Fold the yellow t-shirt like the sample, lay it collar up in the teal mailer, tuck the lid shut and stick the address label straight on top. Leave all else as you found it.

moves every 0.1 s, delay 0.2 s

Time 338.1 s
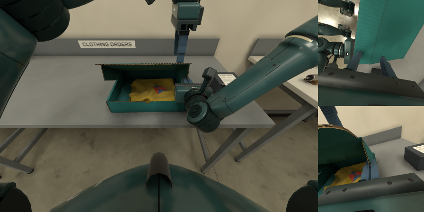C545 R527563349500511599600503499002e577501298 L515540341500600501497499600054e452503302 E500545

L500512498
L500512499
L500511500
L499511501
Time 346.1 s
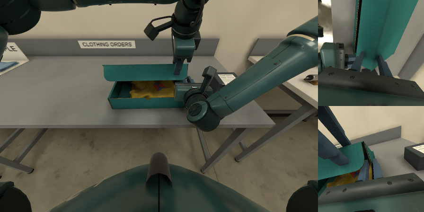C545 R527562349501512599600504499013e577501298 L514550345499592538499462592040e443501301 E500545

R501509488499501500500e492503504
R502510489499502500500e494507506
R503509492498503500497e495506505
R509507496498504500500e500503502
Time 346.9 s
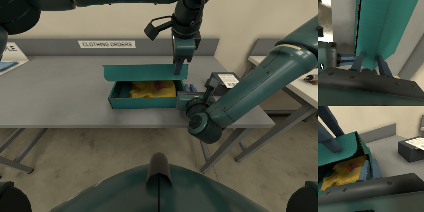C545 R532568343508516598600503491010e576503300 L514550345499592538499462592040e443501301 E500545

R525500505493503500495
R524500508491501500500e540497479
R525499511491500500500e547503475
R523497514490500500500e545506473
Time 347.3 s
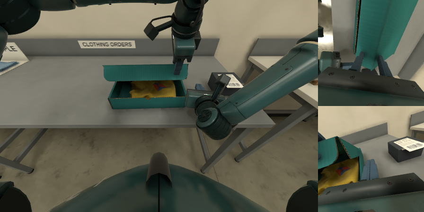C545 R542568345514523596599503485000e588502294 L515550345499592538499462592040e443501301 E500545

R520497516490499499500e538508475
R513497517490499501500e530510481
R507499517490498503500e522512487
R501500518491498505500e517513492
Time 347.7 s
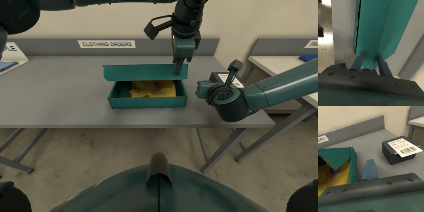C545 R551567350513536592599501486000e604505284 L514550345499592538499462592040e443500301 E500545

R499500520492497506500e514515495
R498500521493497508500e512515497
R497499522493497509500e509515499
R496500523492496508500e506514502
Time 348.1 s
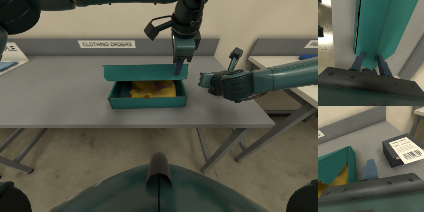C545 R552567358507548587599507489000e610511281 L514550345499592538499462592040e443500301 E500545

R497501525492496508500e503513504
R497501526492496508500e500508505
R496501525492497509500
R496500525493497509500
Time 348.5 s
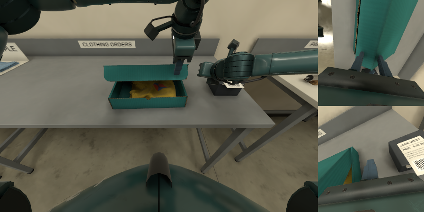C545 R551567368496558582598518492000e612516283 L515550345499592538499462592040e443501301 E500545

R496501525493497508500
R496501525493496508500
R494501524493496507500
R492501525494497507500
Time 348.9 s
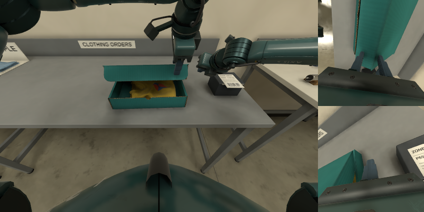C545 R549567379484565575595530494000e608517287 L514550345499592538499462592040e443501301 E500545

R487500526495497506500e482503517
R483502527496496506500e478505520
R478502527496496505500e476510522
R476503527496497505500e474513522
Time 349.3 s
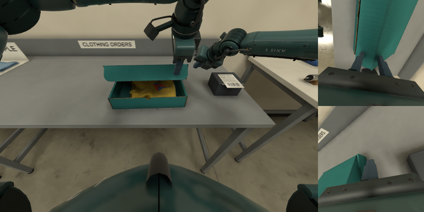C545 R545567390474568568592539496000e601518294 L514550345499592538499462592040e443501301 E500545

R475503525496497505500
R475503524496497505500
R474504521496497505500
R475504519497497505500
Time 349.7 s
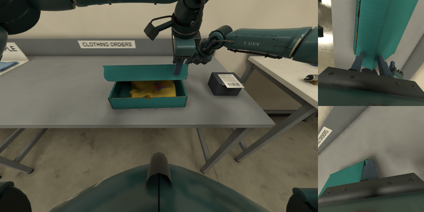C545 R536568401466570563589545498000e589524303 L515550345499592538499462592040e443500301 E500545

R477504517497497504500
R479504513497498504500
R480504510497498504500
R483505507498498503500
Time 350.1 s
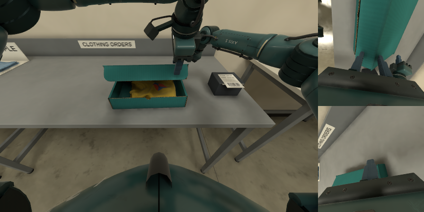C545 R526570409458571557586551499000e576531310 L514550345499592538499462592040e443500301 E500545

R485506505498497502500
R490505503
hold
hold
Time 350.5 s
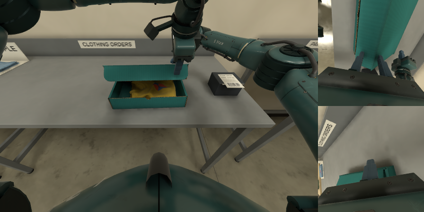C545 R519572412454571553584554501000e568534312 L515550345499592538499462592040e443501301 E500545

hold
hold
R497504502499500500500 L500501500
R494509503499499500500 L500502500
R491513503499498500500 L500503500501500500500
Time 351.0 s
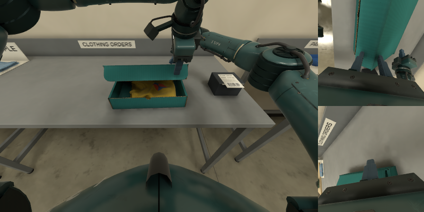C545 R519573412454571553584554501000e567535312 L514550345499592538499462592040e443501301 E500545

R492514502498498500500 L500504499
R492513502498497500500 L500504499502500500500
R492511501498497500500 L500504499
R494507501498498500500 L500503499
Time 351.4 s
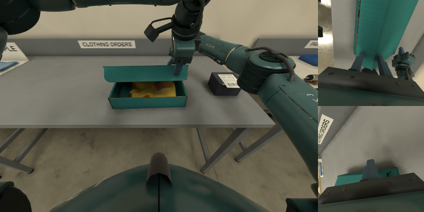C545 R516578413452572550584554501000e559539313 L515551345499592539499461592040e443501301 E500545

R497505500498498500500 L500504499501500500500
R499503498 L500504499
R500501496 L500503499501499500500
R501500496 L500502500501499500500
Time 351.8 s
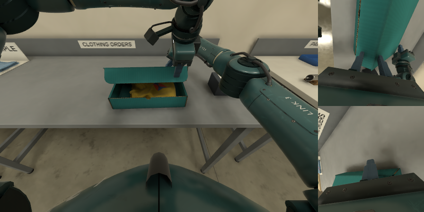C545 R514581413450573547584555503000e550541313 L515552344499591541499459591040e442501301 E500545

L500501500502500500500
R499501497
R499501497 L500501500502500500500
R500502497 L500501500502500500500
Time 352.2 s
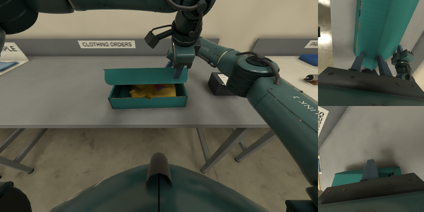C545 R514581412451574546584554503000e557540313 L515553344499591542498458591040e442500301 E500545

R500502498 L500502500502500500500
R500502497 L500502499503500500500
R500503496 L500503499503500500500
R500503496 L500502499503500500500
